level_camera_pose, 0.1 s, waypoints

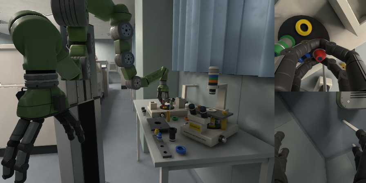R -199 188 301, 0 100 0, 38 0 93, 126, tips 18 -74 147, 18 74 147, -18 74 147, -18 -74 147. L 214 300 1184, 0 100 0, -83 0 56, 0, tips 19 4 145, 18 -6 146, -18 -5 146, -18 5 146. Base. Camera 1195, 0 17 99, 100 2 0
R450547325500600500538500593126t500500500i500500500m500500500r500500500 L553575546500600500417500556000t500500500i500500500m500500500r500500500 B500500500

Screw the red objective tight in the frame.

L553575546500600500498500600000t500487493i500524486m500524486r500475485 B500499500
